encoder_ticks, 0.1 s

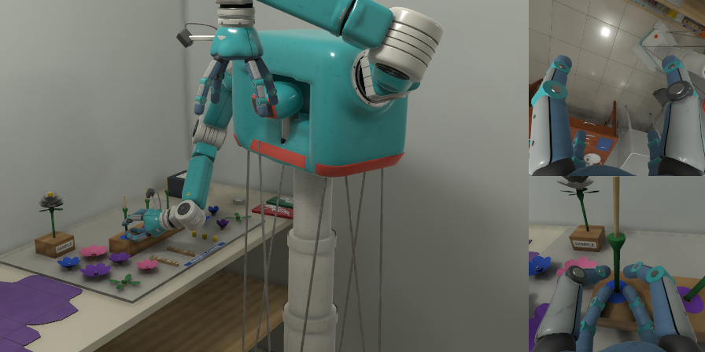R joints -3 42 -55 90 -43 -91 -96, 288 -497 889, 52 -80 -30, -71 -21 -68, 26, tips 0 -19 123, 20 0 123, 0 20 123, -19 0 123. L joints 89 72 -55 99 -71 111 -38, 424 313 1393, 0 0 -100, 0 -100 0, 126, tips 0 73 123, 73 0 123, 0 -73 123, -73 0 123. Torso joints 672. Base. Camera 1009 1225 1590, -55 -78 -29, -82 57 0
2012,2531,1420,3068,1561,1014,952,26,0,-19,123,20,0,123,0,20,123,-19,0,123,3063,2872,1426,3178,1237,3314,1614,126,0,73,123,73,0,123,0,-73,123,-73,0,123,672,0,0,2048

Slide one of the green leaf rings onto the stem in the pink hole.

1985,2519,1419,3123,1547,962,947,26,0,-19,124,20,0,123,0,19,123,-19,0,124,3063,2872,1426,3178,1237,3314,1614,126,0,73,123,73,0,123,0,-73,123,-73,0,123,672,0,0,2048
